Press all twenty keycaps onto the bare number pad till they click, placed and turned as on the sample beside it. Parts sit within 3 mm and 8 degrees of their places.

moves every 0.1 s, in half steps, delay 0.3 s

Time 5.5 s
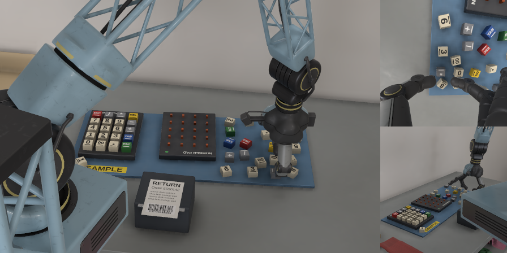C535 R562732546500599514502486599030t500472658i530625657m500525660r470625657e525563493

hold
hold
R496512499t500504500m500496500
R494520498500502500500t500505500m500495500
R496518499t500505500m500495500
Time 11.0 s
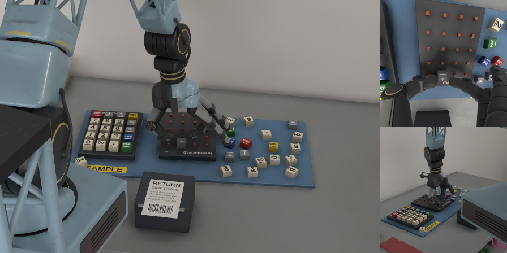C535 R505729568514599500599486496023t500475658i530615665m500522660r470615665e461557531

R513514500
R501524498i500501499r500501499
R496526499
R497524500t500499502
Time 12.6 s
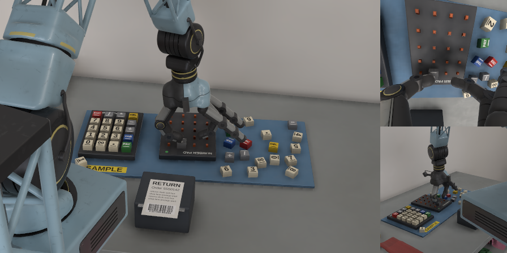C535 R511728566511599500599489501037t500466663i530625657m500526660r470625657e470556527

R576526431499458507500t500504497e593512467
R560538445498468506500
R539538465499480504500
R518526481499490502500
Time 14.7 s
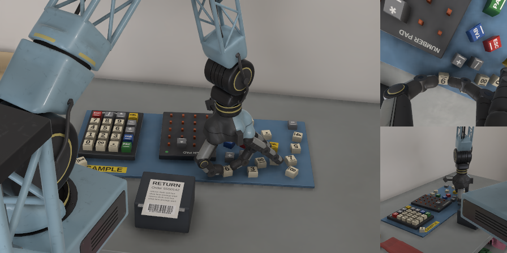C535 R532737547505600502593495538018t500477658i530624657m500518660r470624657e497560519

R478452524500510500500i500494504r500494504
R458440546500518500500t500504499i500493505m500495498r500493505
R441444563500526500500i500493505m500494498r500493505
R430464577500530500500t500505498i500494504m500493497r500494504
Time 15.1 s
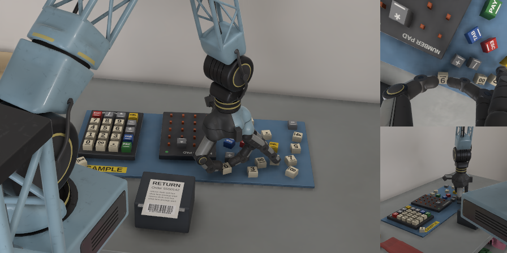C535 R530732550505600502594495534016t500478658i530617663m500517659r470617663e492557518

R428488580498532499500i500494504m500492497r500494504
R429506579498532499500t500506497i500495503m500491496r500495503
R434512573500528500500t500507497i500495503m500490496r500495503
R450514552500520500500i500495503m500489495r500495503
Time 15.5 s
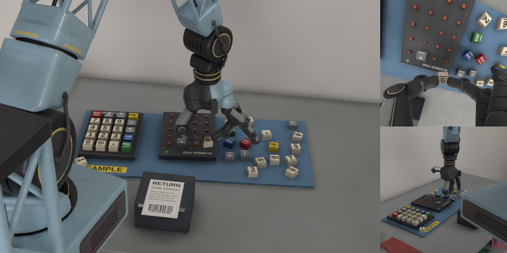C535 R518724562505600501598495517015t500478658i530610668m500517660r470610668e478553522

R468512533500512500500t500508496i500495503m500488494r500495503
R486508517500506500500t500509496i500495503m500487493r500495503
Ri500495503m500486493r500495503
R501500498503500500500t500510495i500495503r500495503
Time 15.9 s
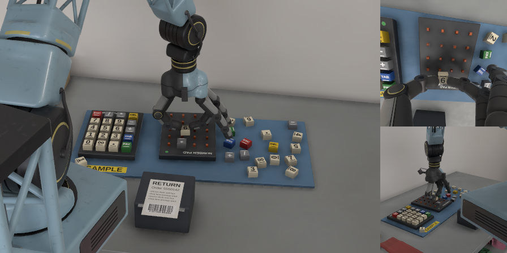C535 R506727575505600499600495499015t500478658i530604671m500517660r470604671e463558531

hold
hold
hold
R500508497
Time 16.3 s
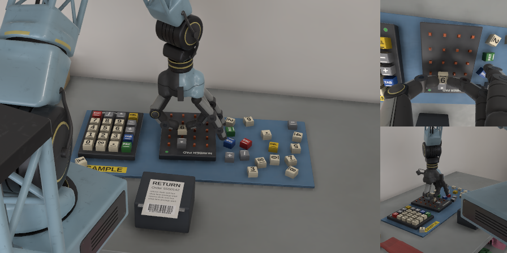C535 R505728577506600500600495497015t500479659i530598675m500517661r470598675e461559533

R499516494500502500500
R498518496
R498514499t500509495i500499500m500485492r500499500
R500508500
R500504500
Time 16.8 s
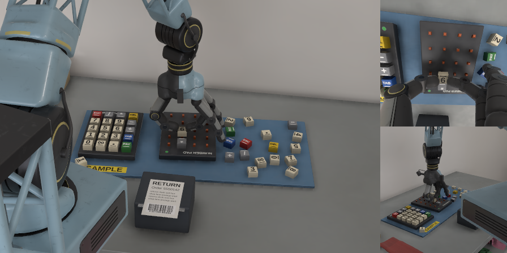C535 R505729576506600500600494497015t500479659i530597676m500517661r470597676e462560533

Ri500498501r500498501
hold
Rt500507496i500499500m500489494r500499500
Rt500502499i500501500m500496498r500501500
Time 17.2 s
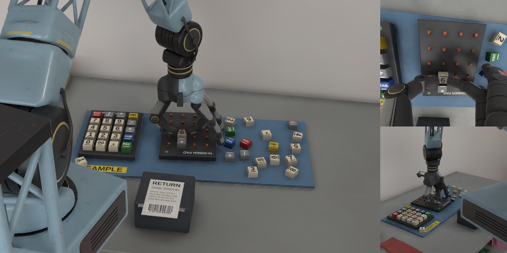C535 R505731576506600500600495496015t500479659i530595676m500517661r470595676e462561534

R500504500t500499500i500502499m500501500r500502499
hold
Rt500498500m500501500
Rt500497500i500509495m500504500r500509495
R498496499t500497500i500517490m500505500r500517490
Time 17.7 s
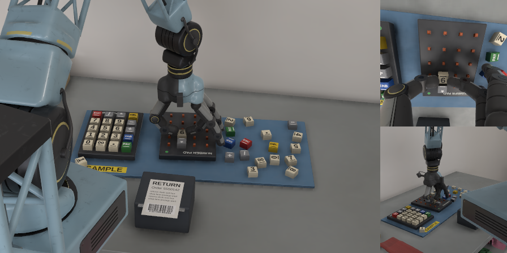C535 R505731576505600500600495496016t500478658i530596676m500517661r470596676e462561534

R500488500i500519488r500519488
R503480500i500518488r500518488
R513484500500500497500
R524492499499500494500i500507494r500508494
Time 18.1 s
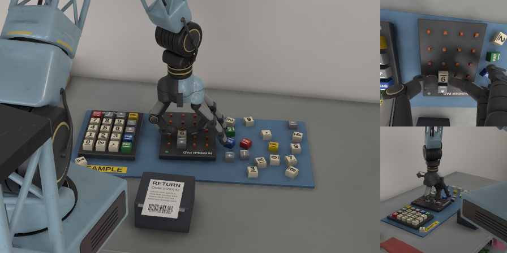C535 R505731576505600500600495496022t500476658i530608669m500521661r470608669e462561534

R530500501498500493500i500503497
R527504501498500493500i500503497r500502498
R514518501t500501500i500503497
R501528498r500502498
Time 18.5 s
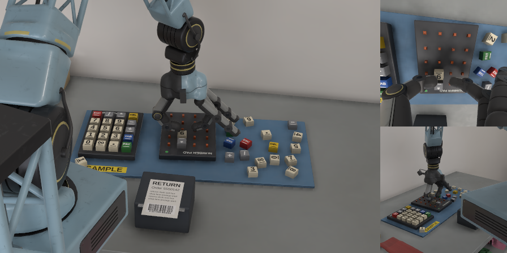C535 R509728576509600500600491496024t500475658i530620661m500523661r470623659e461560534

R496528499i500503497r500503497
R498524499t500499502i500503497
R501522498t500497504i500503497
hold
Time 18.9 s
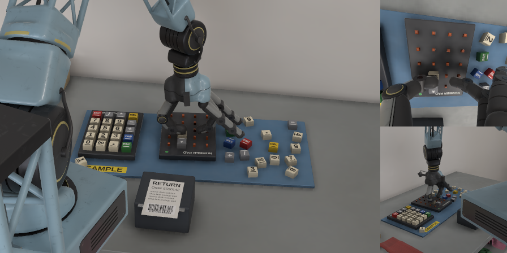C535 R510731576510600499599490497021t500478655i530619662m500523661r470622659e461563536

Rt500494506i500506494
Rt500493507
Rt500493508
R501522498t500492509
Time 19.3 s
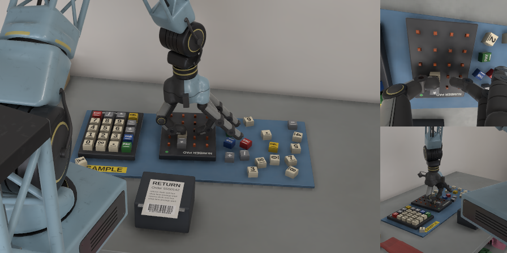C535 R509732576509600500600491497020t500479653i530618663m500523661r470622659e461563536

R501526498t500492509
Rt500491510
R501526498t500490511
hold
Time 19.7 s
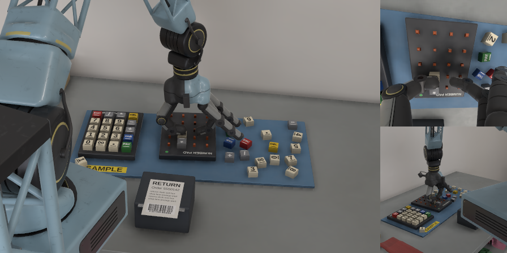C535 R510732576509600500600491496021t500479654i530619662m500523661r470622659e462563536

Rt500489512
R501522498t500485512m500502499
R500500500t500482512m500503499
R500480500499498494500t500481512
R503476505500488497500t500482508
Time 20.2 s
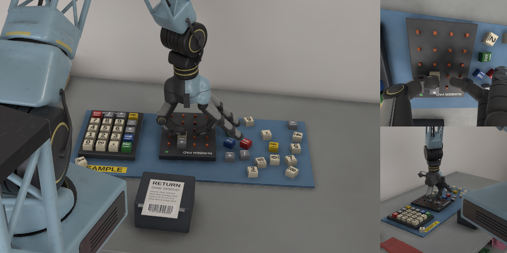C535 R510732576508600500600492496020t500479655i530619662m500523661r470622659e463563536

R515480510498474499500t500487504
R541484523499450502500t500503496
R556486532499428504500t500510493
R567490538501416506500t500511493
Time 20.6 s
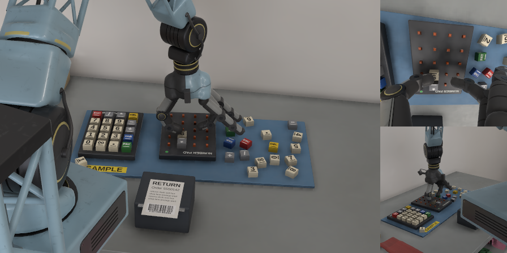C535 R510728577509600500600491500038t500464666i530619662m500525660r470622659e461560534

R568498540499412507500
R570500541498410506500
R571500542496408505500t500502499
R570500544496406505500
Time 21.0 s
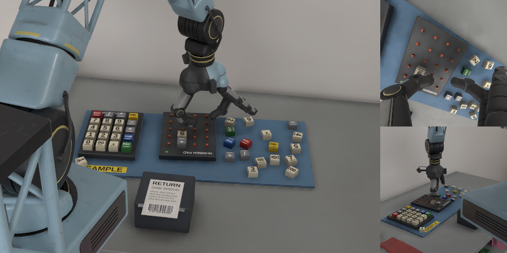C535 R522725584506600503585493552033t500469660i530619662m500525660r470622659e481562529

R570502544496406505500
R568518540496410502500
R564534539497418500500
R546546529497438500500
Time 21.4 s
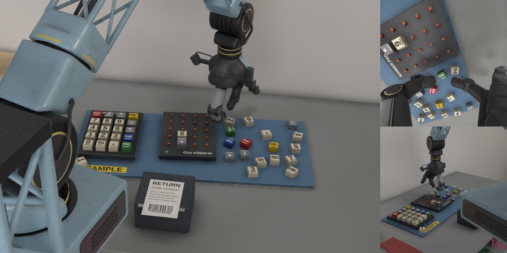C535 R537725593501600501533499594030t500472658i530619662m500525660r470622659e500571525

R531542519498460499500
R514528508501480498500
hold
R500502500
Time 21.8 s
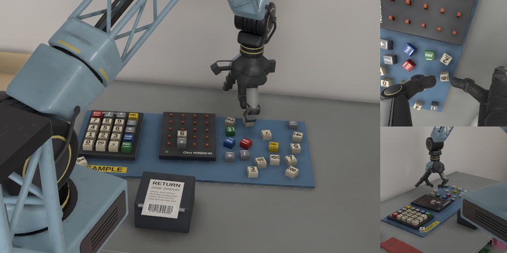C535 R549732600500600498480502598030t500472658i530619662m500525660r470622659e511585526

hold
R498500499500500500500
hold
R500500500
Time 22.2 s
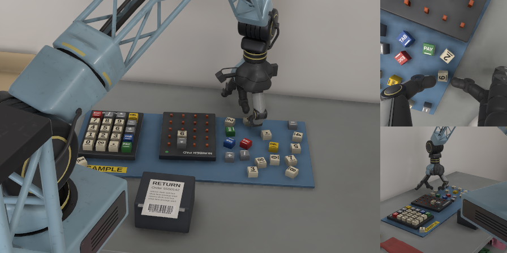C535 R550735601500600498475502597030t500472658i530619662m500525660r470622659e512586527

hold
Rm500499500r500502498
R498508499t500504499m500496500
R497516497500502500500m500495500
R498516499t500505500r500503497
Rm500495500
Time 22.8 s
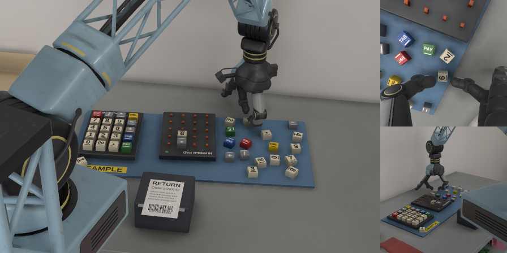C535 R550735601500600498475502597030t500472658i530619662m500525660r470622659e512586527

Rt500503500m500495500
Rt500503500m500495500
Rt500504499m500495500
Rt500501498i500505496m500497498r500503497
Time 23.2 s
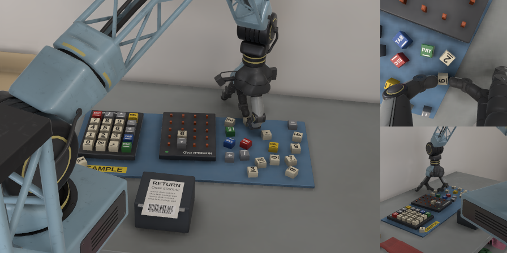C535 R549737600500600498476502597020t500477658i530619662m500520660r470621660e512587527

R500498500t500502498i500503498m500496497r500501499
R498496499t500503498i500501499m500494497r500499500
R487478494500502500500i500498501r500499500
R468454489500506500500t500504498i500497503m500494498r500499500
